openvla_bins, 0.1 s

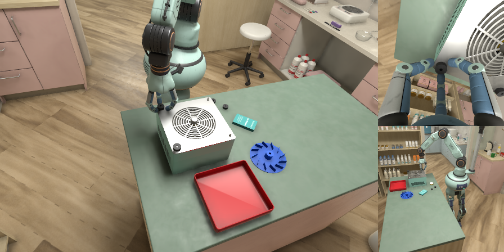R -101 -73 811, -8 67 74, 29 72 -63, 32, tips 0 -24 147, 21 12 147, -21 12 146. Base. Camera 1560, 7 -67 -74

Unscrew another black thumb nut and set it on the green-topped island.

128 128 128 125 159 162 58 128 128 128 128 128 128 128 128 128 128 128 128
